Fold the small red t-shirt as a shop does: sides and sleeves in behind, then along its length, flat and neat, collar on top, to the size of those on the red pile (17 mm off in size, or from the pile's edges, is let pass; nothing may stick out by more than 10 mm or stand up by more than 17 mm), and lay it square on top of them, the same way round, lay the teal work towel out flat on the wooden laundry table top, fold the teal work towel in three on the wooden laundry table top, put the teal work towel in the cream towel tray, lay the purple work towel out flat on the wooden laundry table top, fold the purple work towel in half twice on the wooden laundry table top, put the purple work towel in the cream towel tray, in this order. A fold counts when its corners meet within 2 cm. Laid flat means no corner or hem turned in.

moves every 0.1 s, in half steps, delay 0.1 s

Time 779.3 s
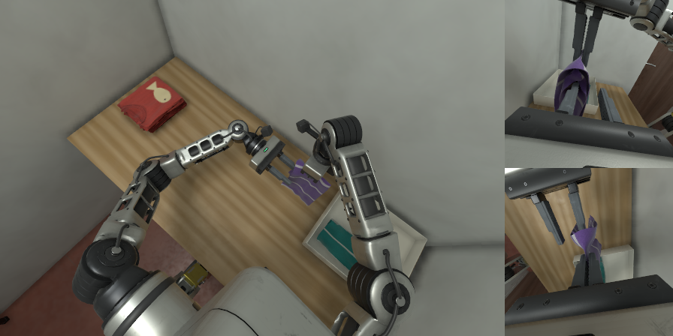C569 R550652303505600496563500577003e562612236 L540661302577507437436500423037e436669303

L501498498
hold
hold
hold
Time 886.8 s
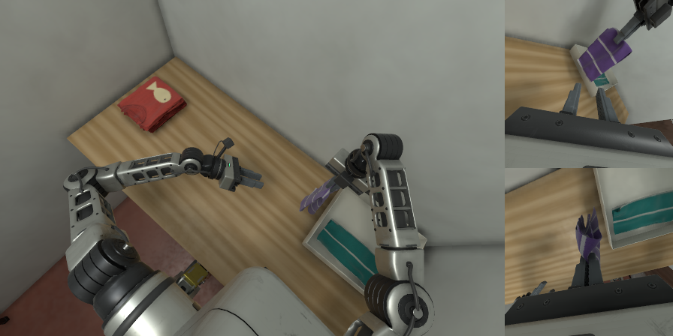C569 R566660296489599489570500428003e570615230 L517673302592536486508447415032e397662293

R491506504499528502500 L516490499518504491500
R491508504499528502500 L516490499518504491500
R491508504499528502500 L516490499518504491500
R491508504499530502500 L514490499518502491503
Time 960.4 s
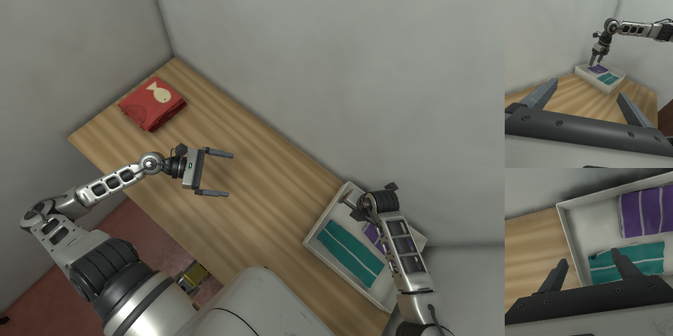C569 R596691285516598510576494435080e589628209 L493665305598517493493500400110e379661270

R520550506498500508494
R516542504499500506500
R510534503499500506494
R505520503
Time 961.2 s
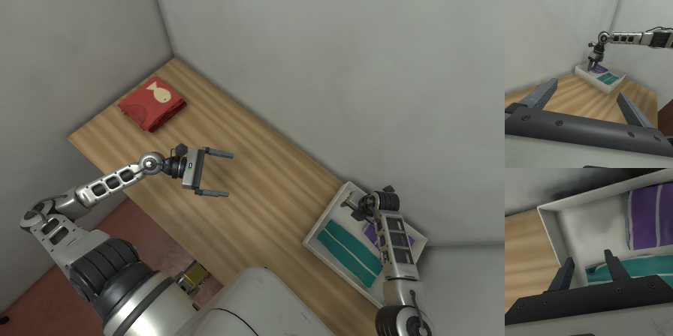C569 R602706287507599508577500436056e585636214 L493665304598518493492500400110e379661270

R500500500500500500494
R495506497495500504500
R488512496488500510494
R484518496485500512500
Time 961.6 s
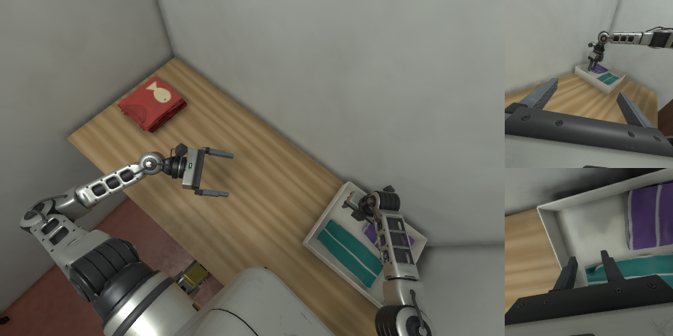C569 R602706287505600507577500436044e585636214 L493665304598517493492500400110e379661270

R481522492485500512494
R481526490487500511500
R481528488488500510494 L500500500
R484530487492500507500
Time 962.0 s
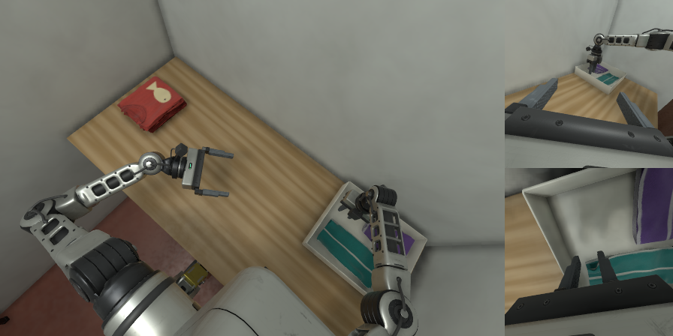C569 R598711285496600496577500436032e579639221 L493665304598517493493500400110e379661270

R487530486496500503494
R490526485
R492520489500500500494
R491512491
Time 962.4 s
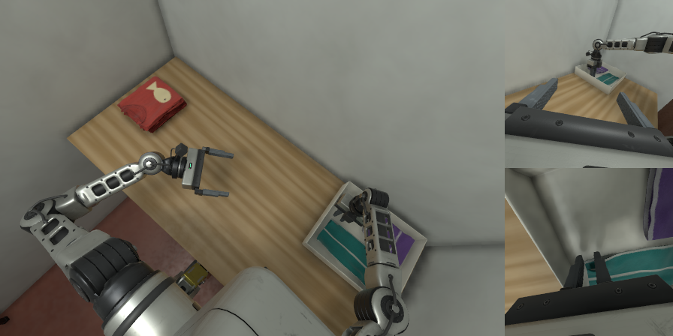C569 R595717282493599492577500436020e578643221 L493665305598518493492500400110e379661270

R490506488500500500495
R490500488
R490498488500500500497
R490498488
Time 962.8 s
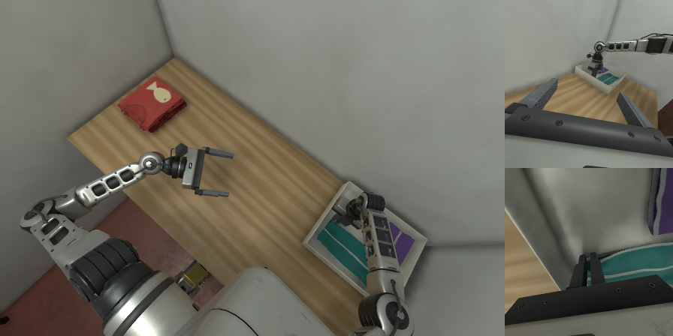C569 R593719280493599492577500436008e581643218 L493665304598517492492500400110e379661270

R490498488
R490494488
R492492489
R493492492
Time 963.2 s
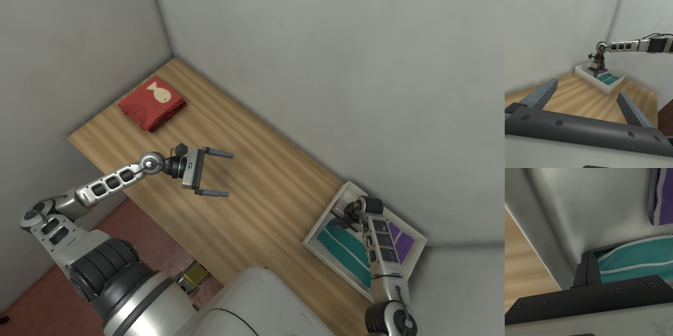C569 R591718278493599492577500436000e584642214 L493665305598517492492500400110e379661270

R494490495
R496486495
R497482496
R502478501
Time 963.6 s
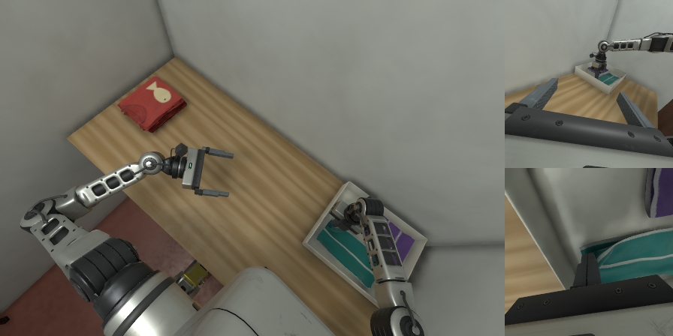C569 R590716276493599492577500436000e586641212 L493665305598517493492500400110e379661270

R504476505
R511482510504500497500
R517488516505500496510
R524490519508500493500
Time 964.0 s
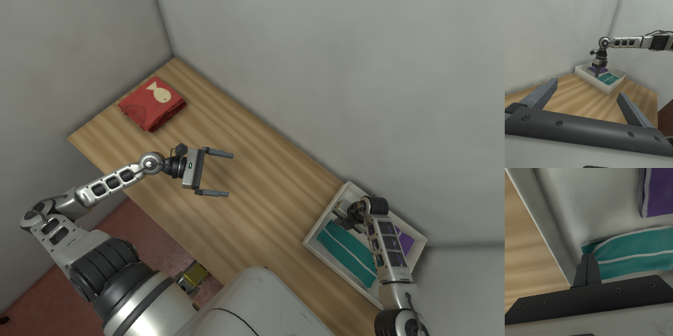C569 R591711277494600493577500436000e586639211 L493665305598517493492500400110e379661270

R528488524511500492529
R531486523512500490500
R528486524510500489516
R526488520509500491500
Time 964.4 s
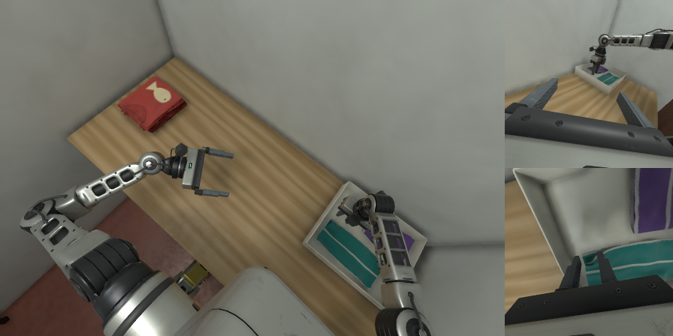C569 R597708282500600500577500436030e586637212 L493665305598517493492500400110e379661270

R520490517507500495500
R511494508504500497500
hold
hold
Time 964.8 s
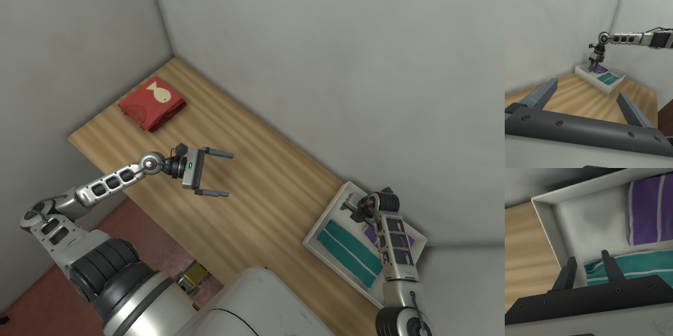C569 R601706285504600505577500436046e586636213 L493665305598517493492500400110e379661270

R494506499500500500494
R486512497
R480520492499500502494
R477522488
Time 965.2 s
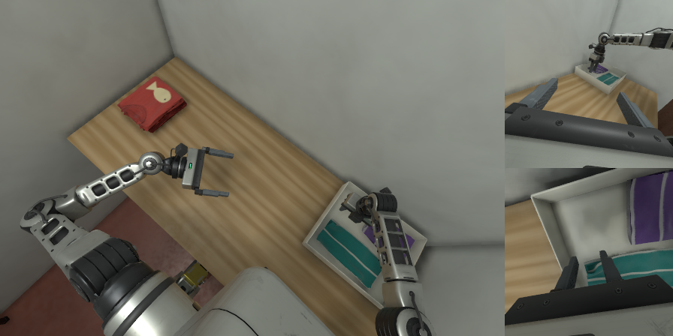C569 R600707285504600505577500436040e586637213 L493665305598517493492500400110e379661270

R477524483497500501494
R479526480
R481524481500500500494
R482520482e509500487
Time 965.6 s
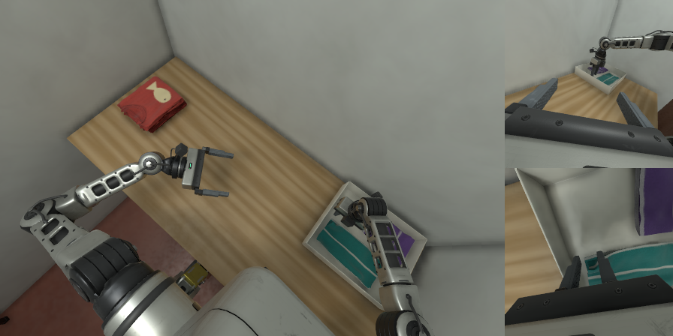C569 R595713281504600504577500436030e587639210 L493665305598517492492500400110e379661270

R486514484500500500494
R488510485
R488510485499500502494
R488510485
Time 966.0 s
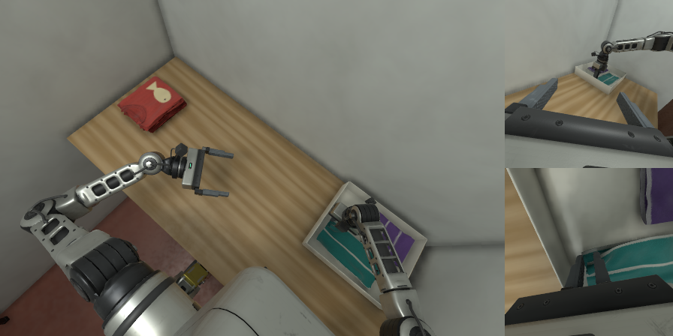C569 R591716278504600504577500436018e589639207 L493665305598517493492500400110e379661270

R489508487500500500496
R490506488
R492506489500500500497
R495506493
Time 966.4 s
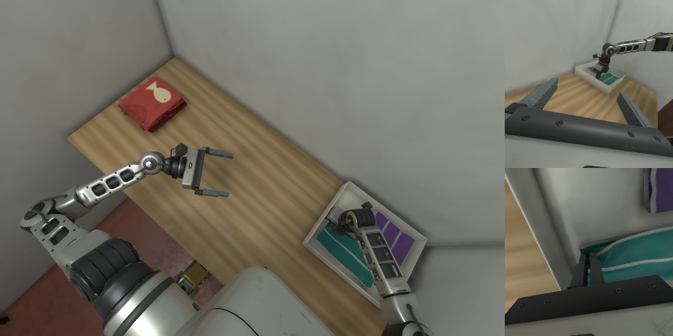C569 R589718275503600504577500436006e590640205 L493665305598517492492500400110e379661270

hold
R500504500
hold
hold
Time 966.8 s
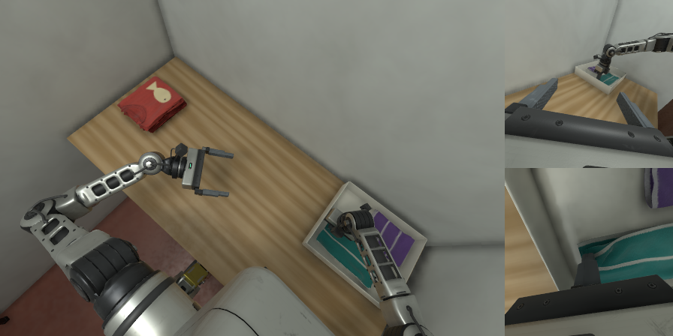C569 R588719274503600504577500436000e590640204 L493665305598517493492500400110e379661270

hold
R501502503
hold
R503502504
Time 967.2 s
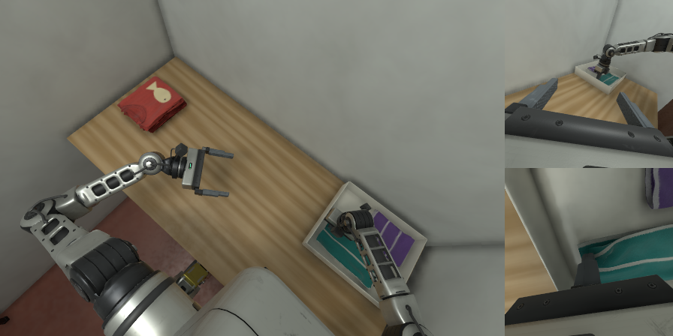C569 R588719274503600504577500436000e590640204 L493665305598517493492500400110e379661270

R506502505
R509502509
R508500511
R508500511
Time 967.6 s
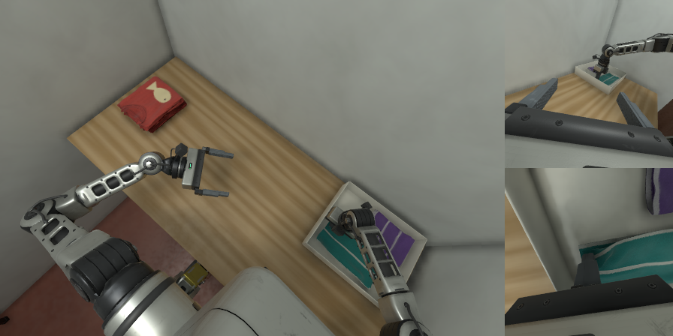C569 R590720275503600504577500436000e589641205 L493665305598517493492500400110e379661270

R508500511
R508500511
R509498509
R507498508
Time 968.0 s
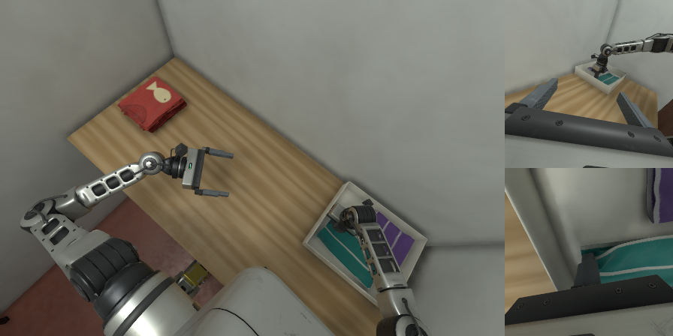C569 R592720278503600504577500436000e588641208 L493665305598517493492500400110e379661270

R505496507
R505490507
R506486505
R508484506
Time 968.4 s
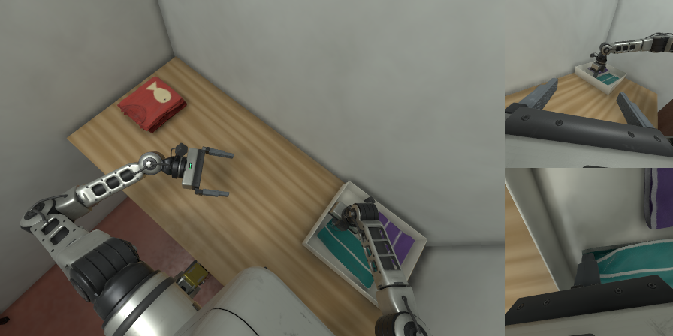C569 R593718280503600504577500436000e587641209 L493665305598517493492500400110e379661270

R514480507500500500510
R518476509
R521472511503500499530
R523468512
